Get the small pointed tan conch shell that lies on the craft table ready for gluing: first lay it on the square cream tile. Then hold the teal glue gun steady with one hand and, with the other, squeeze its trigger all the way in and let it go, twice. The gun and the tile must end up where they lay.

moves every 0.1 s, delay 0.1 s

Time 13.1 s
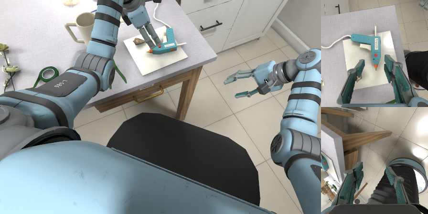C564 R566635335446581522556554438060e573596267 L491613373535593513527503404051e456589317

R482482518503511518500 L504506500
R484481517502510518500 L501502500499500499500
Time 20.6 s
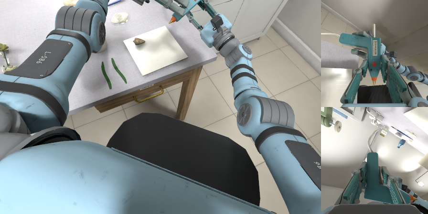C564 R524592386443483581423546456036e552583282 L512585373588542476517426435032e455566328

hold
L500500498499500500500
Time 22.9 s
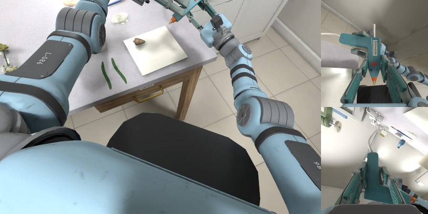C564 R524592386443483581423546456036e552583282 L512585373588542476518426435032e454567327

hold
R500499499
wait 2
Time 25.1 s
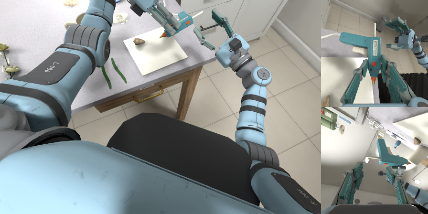C564 R535596367443485581424546454061e552604263 L506602373570570485528454416032e455575325

L489518501513504512500
L488517501513504513500
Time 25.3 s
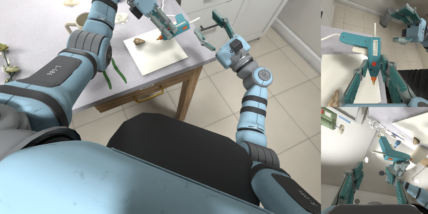C564 R535596367442484580424546454061e552605263 L504606373563577490530464411032e456578323

L488516501512503513500
L489516502512503513500
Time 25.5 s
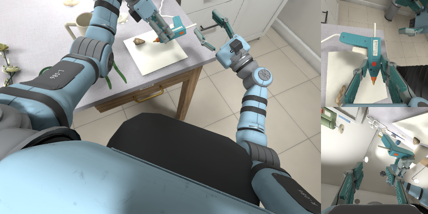C564 R535596367442484580424546454061e552604263 L501609374556583496530475408032e456581321

L490517502512504512500
L490518501512504512500
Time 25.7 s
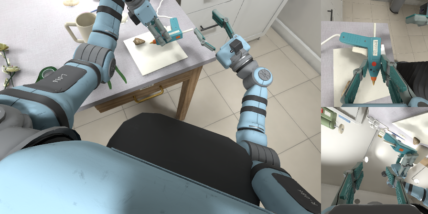C564 R535596367442484580424546454061e552604263 L499613374548588502530486406032e457584320

L492523501510502510500
L496526500506501506500
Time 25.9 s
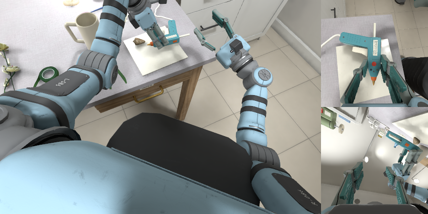C564 R535596367442484580424546454061e552604263 L497617375540591509528497404032e458588317

L498523500503501503500
L499516500
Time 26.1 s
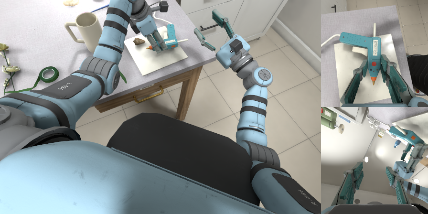C564 R535596367442484580424546454061e552604263 L496623375537592511527501404032e459591315

L500508500
L500502499500500500510
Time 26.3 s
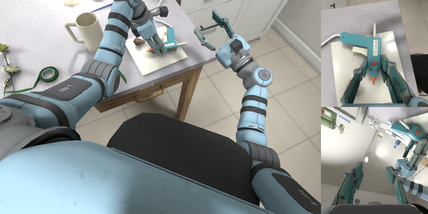C564 R535596367442484580424546454061e552604263 L496626375537592511527501404032e459592314

L500500500500500500507
L500500500
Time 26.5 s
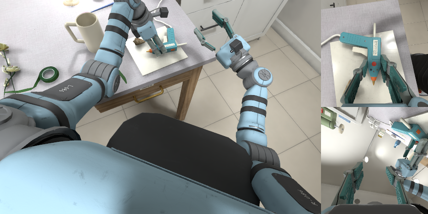C564 R535596367442484580424546454061e552604263 L496626375536592511527501404034e459592314

L500500500
hold
hold
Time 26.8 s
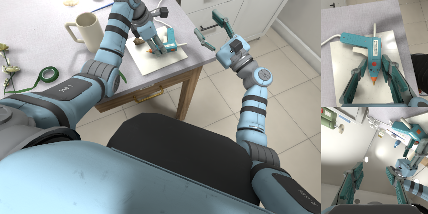C564 R535596367442484580424546454061e552604263 L496626375537592511527501404039e459592314

L500500500500500500513
hold
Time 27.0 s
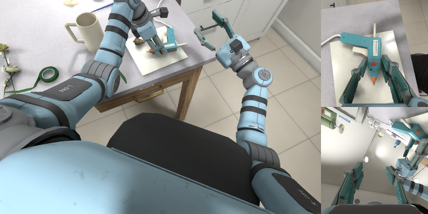C564 R535596367442484580424546454061e552605263 L496626375537592511527501404039e459592314

hold
hold
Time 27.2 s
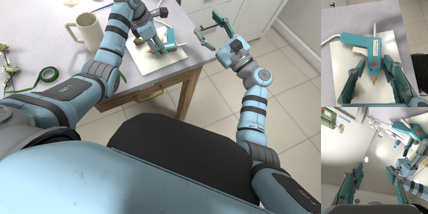C564 R535596367442484580424546454061e552604263 L496626375537592511527501404052e459592314

L500499500
L500495500
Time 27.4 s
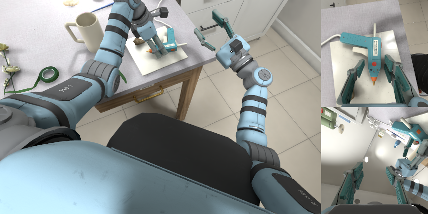C564 R535596367442484580424546454061e552604263 L496626375537592511527501404052e459592314

L499490499
L498483499
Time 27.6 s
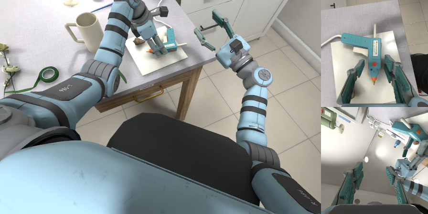C564 R535596367442484580424546454061e552604263 L496625375537592511527501404052e459592314

L497477499500500500528
L495474498
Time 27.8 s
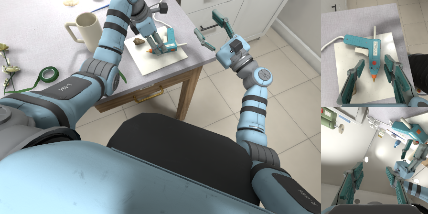C564 R535596367442484580424546454061e552604263 L496621374537592512527501404052e458591314

L493475497
L493481498
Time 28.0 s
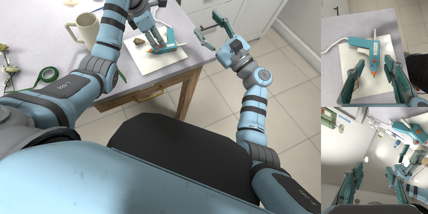C564 R535596367442484580424546454061e552604263 L494615374537592512527502404052e458590315

L495488498
L498494499
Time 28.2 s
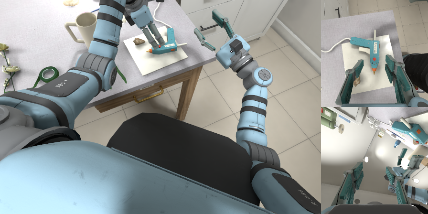C564 R535596367442484580424546454061e552604263 L493612374537592512527502404064e457589317

hold
hold
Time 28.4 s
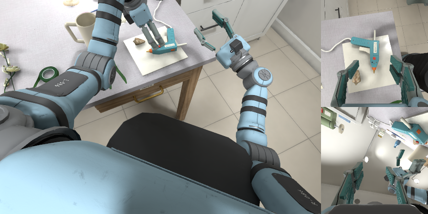C564 R535596367442484580424546454061e552604263 L493611373537592512527501404080e457588317

hold
hold
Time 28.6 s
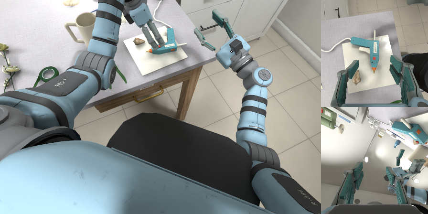C564 R535596367442484580424546454061e552604263 L493611374537592512527501404080e457588317

hold
hold
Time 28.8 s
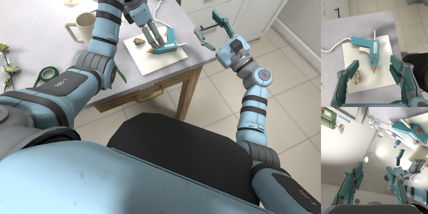C564 R535596367442484580424546454061e552604263 L493611374537592512527501404080e457588317

hold
hold
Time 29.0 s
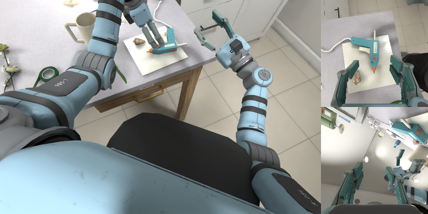C564 R535596367442484580424546454061e552604263 L493611374537592512527501404080e457588317

hold
hold
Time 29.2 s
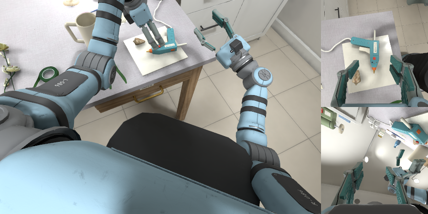C564 R535596367442484580424546454061e552604263 L493611374537592512527501404080e457588317

done
